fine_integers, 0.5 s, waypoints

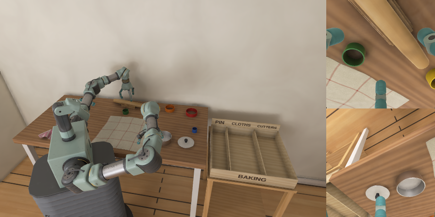R 446 -78 1059, 0 0 -100, 0 100 0, 142, tips 0 -82 147, 71 41 147, -71 41 147. L 441 659 968, 4 4 -100, 78 63 6, 104, tips 0 60 147, 52 -30 146, -52 -30 146. Base. Camera 238 -928 1880, 26 79 -55, 95 -32 -2
44573,-7775,105893,-37,-31388,11,14210,0,-8181,14668,7068,4080,14675,-7069,4079,14675,44142,65875,96783,13439,28176,853,10360,0,6017,14659,5179,-2953,14621,-5180,-2950,14622,0,0,0

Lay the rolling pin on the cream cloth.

44567,-7768,105899,-38,-31397,-5,14210,0,-8180,14669,7067,4080,14675,-7068,4078,14675,43389,68397,95555,10722,29293,1024,10371,0,5948,14733,5195,-2951,14613,-5195,-2948,14614,0,7,-3
